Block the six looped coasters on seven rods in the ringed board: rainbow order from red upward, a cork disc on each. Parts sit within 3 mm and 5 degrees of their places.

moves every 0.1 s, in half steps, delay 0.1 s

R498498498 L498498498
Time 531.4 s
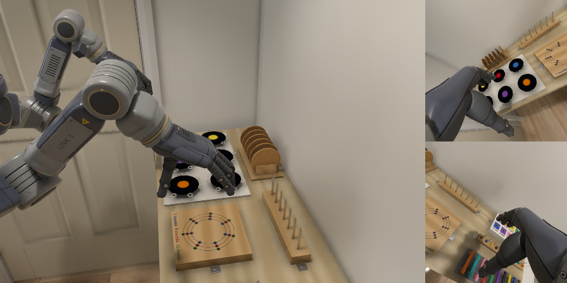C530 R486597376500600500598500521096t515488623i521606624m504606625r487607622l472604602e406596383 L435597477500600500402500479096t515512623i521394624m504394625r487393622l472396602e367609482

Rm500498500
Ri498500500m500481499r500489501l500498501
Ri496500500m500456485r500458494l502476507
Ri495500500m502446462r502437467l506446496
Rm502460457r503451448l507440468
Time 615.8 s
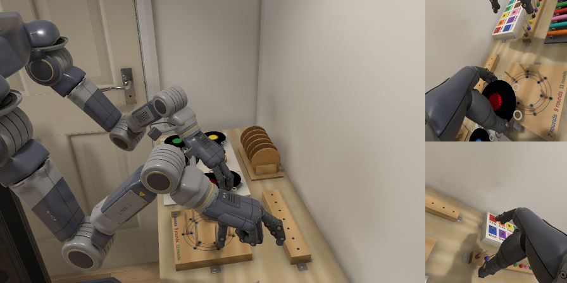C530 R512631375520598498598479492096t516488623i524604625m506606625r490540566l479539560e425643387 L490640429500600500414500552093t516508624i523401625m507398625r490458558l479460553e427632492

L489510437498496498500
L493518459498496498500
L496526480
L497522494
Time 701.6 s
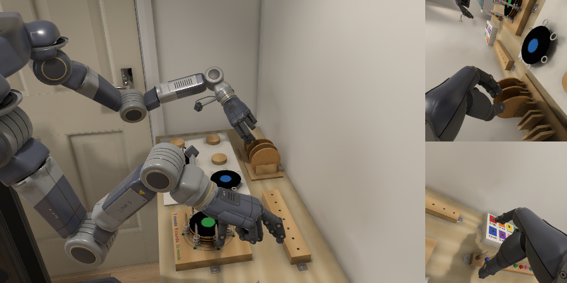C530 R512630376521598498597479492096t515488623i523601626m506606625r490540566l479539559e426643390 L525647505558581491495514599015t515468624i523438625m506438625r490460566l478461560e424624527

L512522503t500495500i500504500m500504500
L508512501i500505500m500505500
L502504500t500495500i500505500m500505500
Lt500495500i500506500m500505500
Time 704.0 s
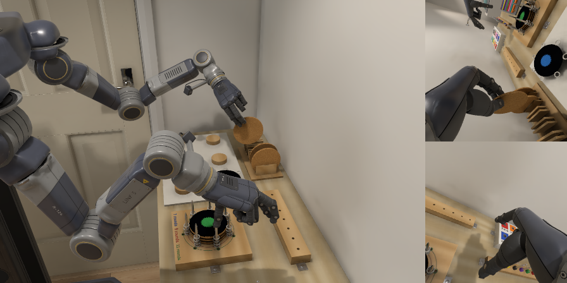C530 R509627393515598511599485500096t515488623i523601626m506606625r490540566l479539559e429641393 L514627502559580487496519598001t516462625i524446626m507446626r490458556l478459551e419626530

R487478599521482510500e522486530 L473496486466500503500
R485480599521482510500e519486534 L471498481466502503500
R485480599521482510500 L468498479466502503500
R486478597521482510500 L468498479466502501500
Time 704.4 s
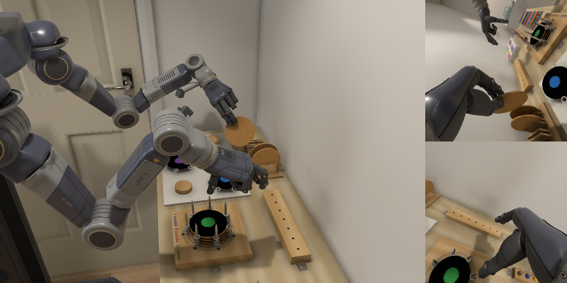C530 R506623416505596528599491512096t515488623i523601626m506606625r490540566l479539559e433638400 L508626498557575467496543590001t516462625i524446626m507446626r490458556l478459551e413633526

R486478597521482508500 L468500479466500501500
R485480599521482508500 L468500479466500503500
R487480599521484510500 L470500479466502503500t502488496r500499499l500499500
R488482595521484510500 L470500477466502501500
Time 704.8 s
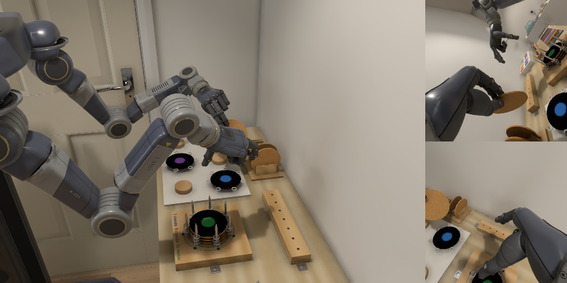C530 R503618439494590542597495524096t515488623i523601626m506606625r490540566l479539559e436635407 L501626493556565448495565576001t516462625i524446626m507446626r490458556l478459551e406639520

R489488583519484508500 L468500477466500501500
R488498569516488505500 L468500477466500503500
R489506563510494503500 L470502477468502503500
R487514563 L472502477472502502500
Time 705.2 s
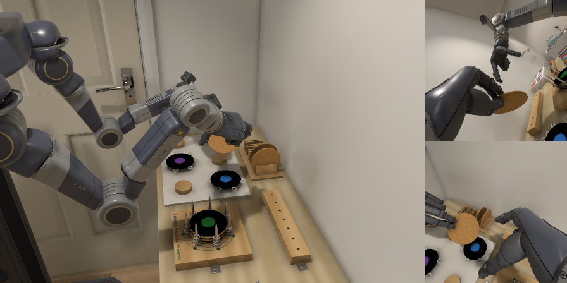C530 R500616457484584552594497533096t515488623i523601626m506606625r490540566l479539559e435634411 L494626488554550433494583556000t516461625i525446626m507446626r490457556l478458551e399645513

R487520563 L479500484478500500500
R487524559 L487500489486500501500
R488522549 L493500493
R491518535 L496500498498502500500
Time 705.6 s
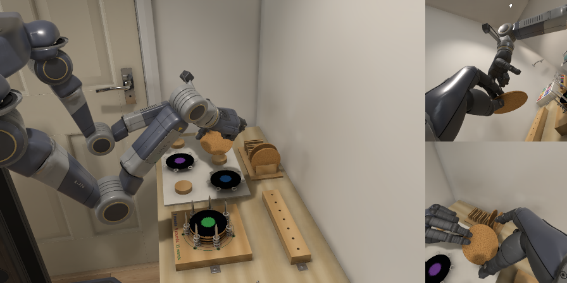C530 R498621471483583553594497534096t515488623i523601626m506606625r490540566l479539559e431635414 L490626484554540426493590543000t516461625i525446626m507446626r490457556l478458551e395647509

R494508518
L498498498
R498498498
hold
hold
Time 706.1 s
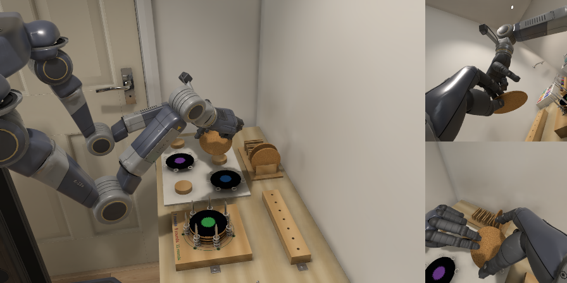C530 R497623475484583553594497534096t515488623i523601626m506606625r490540566l479539559e430636415 L490626484553539425494590543000t516461625i525446626m507446626r490457556l478458551e396646509

hold
R498500496
R499500494
hold
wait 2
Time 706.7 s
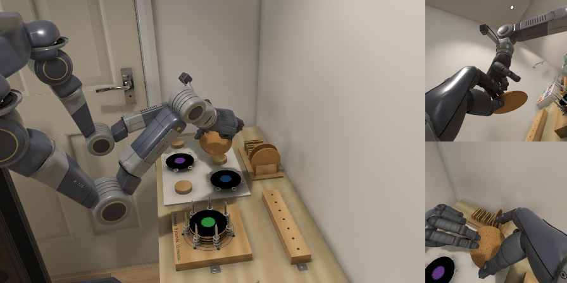C530 R497623474484583553594497534096t515488623i523601626m506606625r490540566l479539559e430636414 L490626484553539425494590543000t516461625i525446626m507446626r490457556l478458551e396646509

R494504503498502496500
R491510507495504492500
R491516511 Lt503488496m499506497
R491516511496502496500
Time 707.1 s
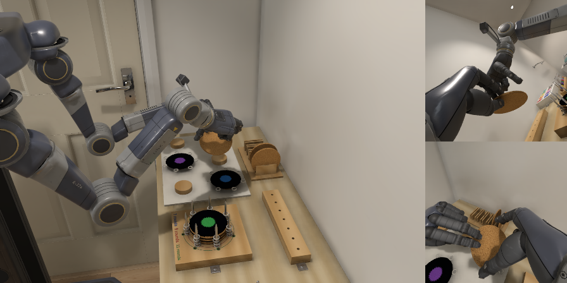C530 R496625476488585551595495532096t515488623i523601626m506606625r490540566l479539559e428637414 L490626484553539425494590543000t516461625i525446626m507446626r490457556l478458551e396646509

R493518509
R495516508
R497510506
hold
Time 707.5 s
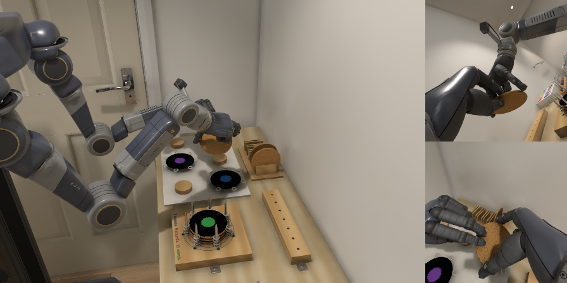C530 R496629478489586550595494531096t515488623i523601626m506606625r490540566l479539559e426639414 L490626484553539425494590543000t517461625i525446626m507446626r490457556l478458551e396646509

hold
Rt500504501i501499499m500496500
Rt500505501i501498499m500495500
Rm500495500
Ri500504499m500495500
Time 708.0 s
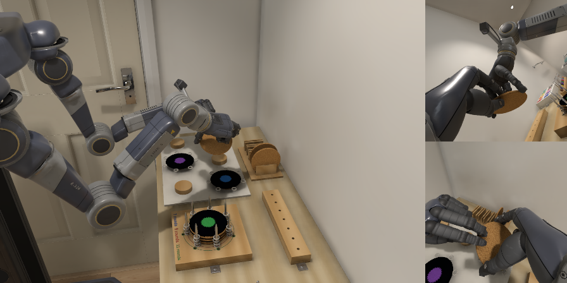C530 R496629478489586550595494532094t515491624i524599626m506602625r490540566l479539559e426639414 L490626484553539425494590543000t517461625i525446626m507446626r490457556l478458551e396646509

Rt500504501i500502500m500499500
Rt500509502i500497501m500497501r500500499l500500499
Rt500510502r500500497l500500497
Rm500496501
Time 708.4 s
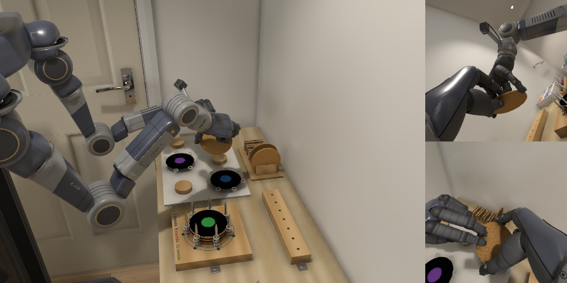C530 R496629478489586550595494531093t515492624i524598627m506601626r490540564l479539558e426639414 L490626484553539425494590543000t517462625i525446626m507446626r490457556l478458551e396646509

Rr500500497l501500497
Rr500500497l501501498
Rl500501498
Lt501491497i498505498m499504498
Rr500501498l500501498 Lt500497499i499502499m500501499
L496498500t500501500i500499500m500499500
Lt500502500i500498500m500498500
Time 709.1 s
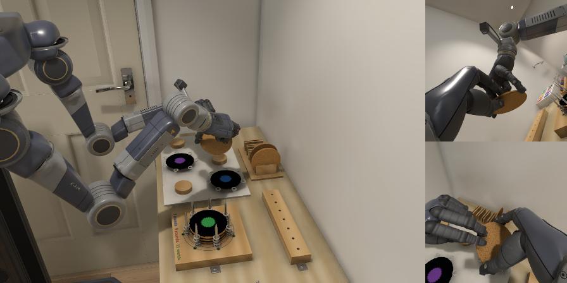C530 R496629478489586550595494531092t515492624i524598627m506601626r490541559l479541553e426639414 L490626485553539425494590543003t516463625i524445626m507445626r490457556l478458551e396646509

Lt500503500i500497500m500497500
L498498498t501504500i500496500m500496500
L498496500t500503500r500502504l501502502
L489490509t499506500i500492500m500492500l500501503
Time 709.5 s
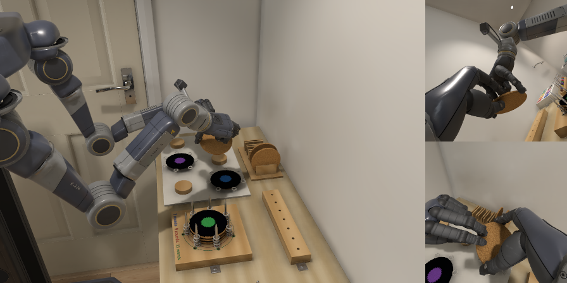C530 R496629478489586550595494531092t515492624i524598627m506601626r490541559l479541553e426639414 L490626485553539425494590543011t517467625i524441626m507441626r490458556l478458552e396646509

R498498496 L480484518t499501499i500497499m500497499r500502507l501502505
R495500484496504500500 L480484518t499506499i500493499m500493499l500501504
R493504467490508499500 L485490513t499502500i500498500m500498500r500500504
R492508449482512498500 L494496505504496504500t499506500i499495500m500495500r500500502l500500502
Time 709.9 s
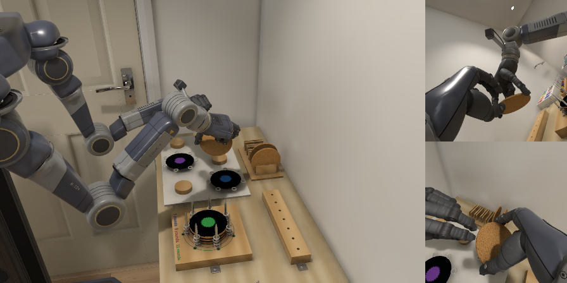C530 R495629474491588547596495529092t515492624i524598627m506601626r490541559l479541553e425639413 L487623489554539425494590543022t515472624i524434625m507435625r490460563l478460557e394647509

R492510435476516500500 L498498498507492511500i499496500m500496500r500500502
R490510427474520500500 L503502492513490517500t500505500i500495500m499494500r500500502l501500502
R488512425472520500500 L505506488514488521500i500497500m499497500
R488512425472520500500 L509508487516486521500t500505500i500495500m500495500
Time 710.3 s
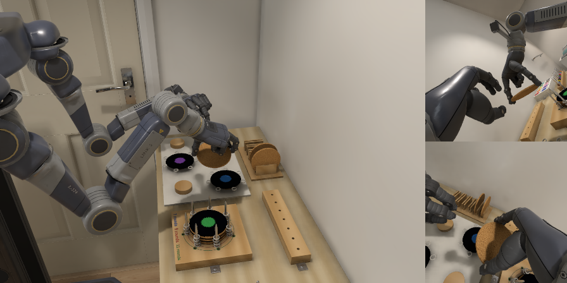C530 R494632459497595531599499516092t515492624i524598627m506601626r490541559l479541553e424641410 L487624488553552433480585549033t515477625i524429625m506429625r490460566l479460559e393647509

R489512423472520502500 L511512485516484521500t500503500i500497500m500497500e495500506
R491514423472520502500 L511514485516486523500t500506500i500494500m500495500
R490514429472520500500 L511512485516486523500t500503500i500497500m500497500
R491512443474518500500 L514512483516486521500t500506500i500495500m500494500
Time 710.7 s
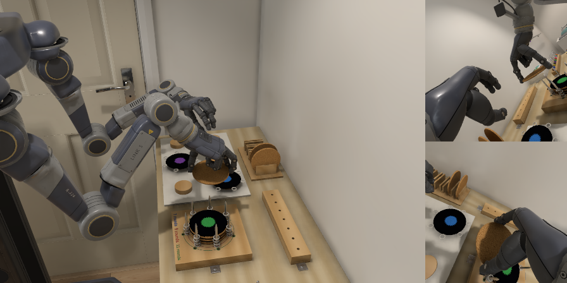C530 R492636441500599510600500500092t515492624i524598627m506601626r490541559l479541553e422642407 L490628486549568446460573556043t515482625i524424625m506424625r490459566l479460559e393647510

R494510455478514500500 L514512483516484521500t500503500i500497500m500497500
R496514457488508501500 L513512485516484521500t500506500i500494500m500495500
R494518455 L513514485516486521500t500503500i500497500m500498500
R494522455 L512514483516486523500t500506500i500494500m500494500
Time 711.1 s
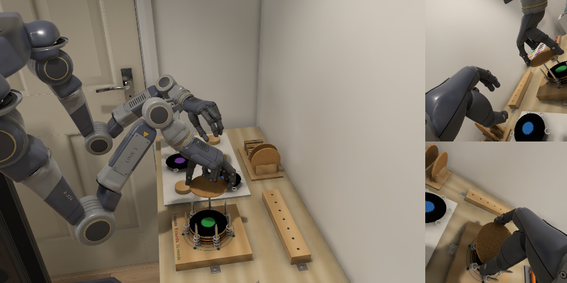C530 R491639431499600500600501493092t515492624i524598627m506601626r490541559l479541553e420644404 L493632483542582461442557558054t515487625i524418625m506419625r490459566l479460559e395646511

R496524457 L512514483514486523500t500503500i500497500m500497500
R495524463 L513514485514486521500t501506500i500494500m500494500
R494520473 L513514485516486521500i500497500
R495510486 L513514485516486521500t500506500i500494500m500494500
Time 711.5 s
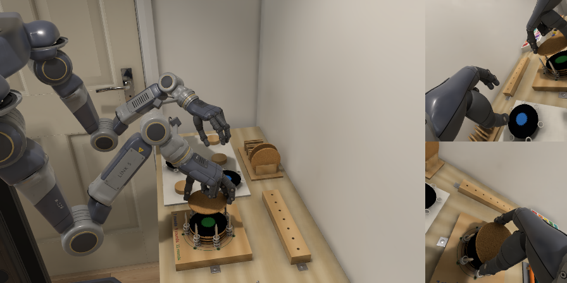C530 R490644424499600500600501493092t515492624i524598627m506601626r490541559l479541553e414647400 L496636480530592475427539556065t515493625i524413625m506413625r490459566l479460559e402644513

R499502494 L513514485516486523500i500496500
L511514487516484523500t500506500i500495500m500495500
L509514489516484521500i500496500m500496500
L509514491516486521500t500506500i500495500m500495500
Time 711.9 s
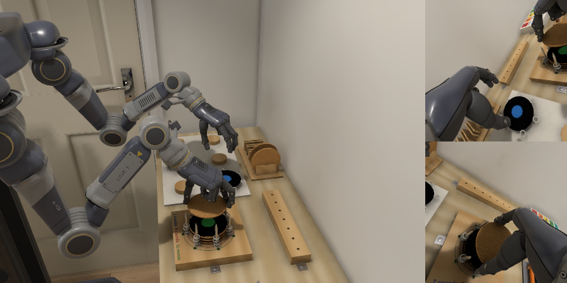C530 R490645423499600500600501493092t515492624i524598627m506601626r490541559l479541553e414647399 L499639478515598489416519551078t515499625i524407625m506407625r490459566l479460559e410639515

Rt501509502i499500499m500497500r499501500 L509514491516486521500i500496500m500495500
L509516491512488519500t500504500i500496500m500495500
L509520491509492513500t500504500i500495500m500495500
L507534491505496506500t500504500m500496500
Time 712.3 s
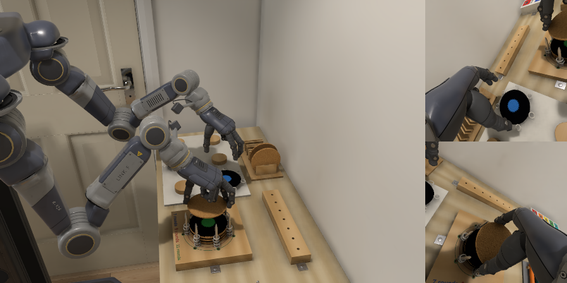C530 R490645423499600500600501493092t515492624i523598627m506601626r490542559l479541553e414647399 L501643477501600499410502544090t515505625i524400625m506401625r490459566l479460559e418635514

L507548491t500504499i500496500m500496500
L505554494t500503499i500497499m500496500
L500554498t500504499i500497499m500496500
L498548500i500497499m500497500
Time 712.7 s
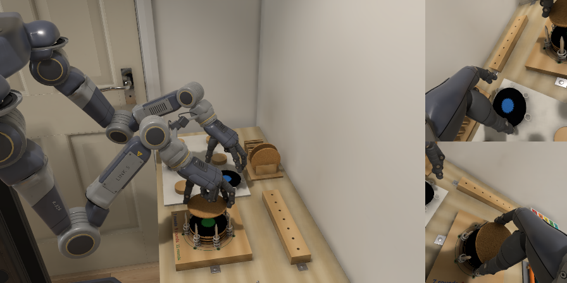C530 R490645423499600500600501493092t515492624i523598627m506601626r490542559l479541553e414647399 L502655475500600500410500544096t515510624i524396625m506396625r490459566l479460559e414638512

L498538500
L498520500
hold
hold
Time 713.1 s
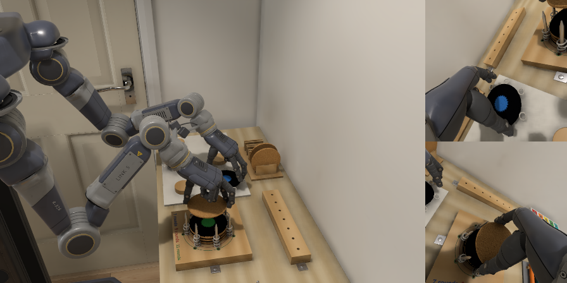C530 R490645423499600500600501493092t515492624i523598627m506601626r490542559l479541553e414647399 L502660475500600500410500544096t515512623i524394624m507394625r490459566l479460559e412640511

Rt499509502
L498498498
hold
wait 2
R498508500500500498500 L496502502498500496500
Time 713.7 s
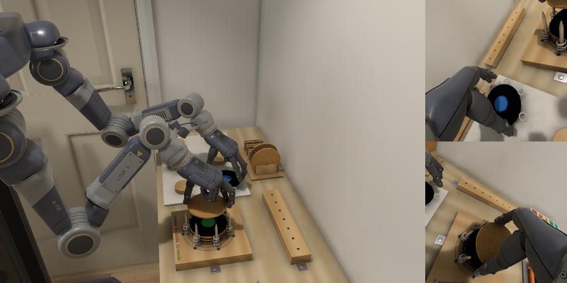C530 R490645423499600500600501493093t514492624i523598627m506601626r490542559l479541553e414647399 L502660475500600500410500544096t515512623i524394624m507394625r490459566l479460559e412640511

R500518502 L494506503495500490500
R498524502 L492510503493500487500
R498526500 L494512503495500488500
R498530500 L496518502497500492500
